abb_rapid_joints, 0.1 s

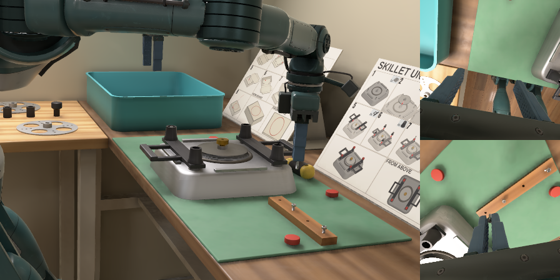R joints 91 40 -101 81 -88 80 -114, 536 -230 921, 0 0 -100, -42 -91 0, 7. L joints 100 67 -94 116 -84 93 -132, 401 296 1011, 1 0 -100, 0 -100 0, 80. Torso joints 402. Base. Camera -54 -1245 1241, 36 90 -25, 93 -36 6
T_ROB_R: MoveAbsJ [91.5,39.5,-101.1,81.5,-87.5,80.3,-113.8], vmax, fine, tool0;
T_ROB_R: g_MoveTo 7.4;
T_ROB_L: MoveAbsJ [100.0,67.5,-93.6,115.7,-84.3,92.9,-131.7], vmax, fine, tool0;
T_ROB_L: g_MoveTo 80.2;
Set_torso [401.5];
Set_base [0.0,0.0,0.0];

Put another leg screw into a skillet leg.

T_ROB_R: MoveAbsJ [92.9,31.9,-99.2,77.9,-86.2,83.1,-114.8], vmax, fine, tool0;
T_ROB_R: g_MoveTo 0.0;
T_ROB_L: MoveAbsJ [99.9,67.5,-93.6,115.7,-84.3,92.9,-131.7], vmax, fine, tool0;
Set_base [-0.2,-0.2,0.0];
